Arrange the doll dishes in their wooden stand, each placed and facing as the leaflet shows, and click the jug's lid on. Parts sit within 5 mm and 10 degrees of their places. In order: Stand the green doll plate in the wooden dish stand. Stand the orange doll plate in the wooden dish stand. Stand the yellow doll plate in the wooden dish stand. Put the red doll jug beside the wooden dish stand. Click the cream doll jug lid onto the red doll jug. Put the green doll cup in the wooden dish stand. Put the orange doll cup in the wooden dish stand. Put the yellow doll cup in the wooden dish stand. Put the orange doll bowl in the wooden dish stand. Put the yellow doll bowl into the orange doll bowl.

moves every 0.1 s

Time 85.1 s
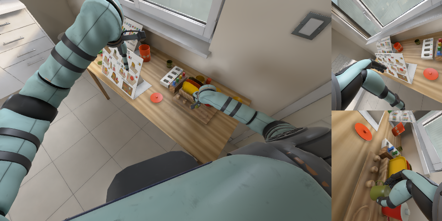C559 R551651355525597497469511594029t513519604i518560605m503561605e602598284 L462574351500600500532500405081t513510603i518411604m503411605e418564287

R477491528501471505500
R477492526502471504500
R478494524503472503500
R478496522503472502500
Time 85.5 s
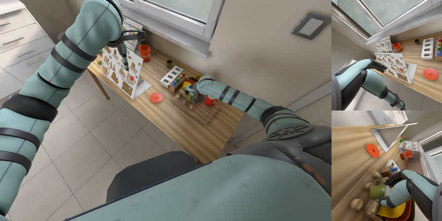C559 R541649367520597510431507573029t513519604i518560605m503561605e601592295 L462574351500600500532500405081t513510603i518411604m503411605e418564286

R479498519504473501500
R480500515505474501500
R481501512506475501500
R483503510507477500500
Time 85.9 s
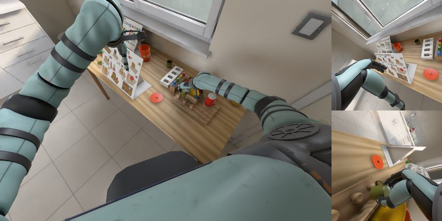C559 R533650374514597522411503545029t513519604i518560605m503561605e596588303 L462574350500600500532500405081t513510603i518411604m503411605e418564286

R484504509506479500500
R486505507506481501500
R489508505505485501500
R492509504503489500500
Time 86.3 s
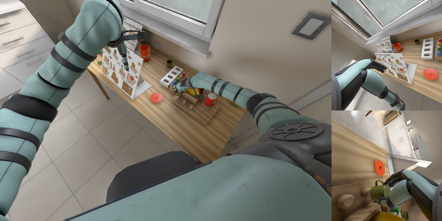C559 R526654378505594533401499516029t513519604i518560605m503561605e590589306 L462574350500600500532500405081t513510603i518411604m503411605e418564286

R495505501502494500500
R498500499501498500500
hold
hold
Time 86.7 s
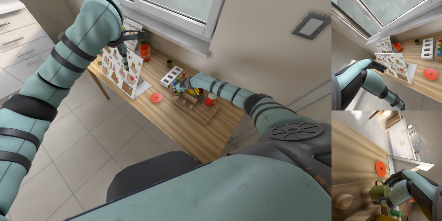C559 R526655378504594534401499513029t513519604i518560605m503561605e588590307 L462574350500600500532500405081t513510603i518411604m503411605e418564286

R500505499500501500500
R500512499499502500500
R500513499
R499512498
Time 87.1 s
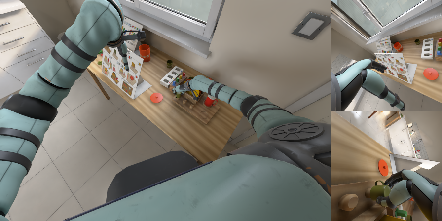C559 R526661378504594533401499514029t513519604i518560605m503561605e586592307 L462574350500600500532500405081t513510603i518411604m503411605e418564286

R499511498
R500510498t500512498i499492499m501495499
R500508499
R499506499
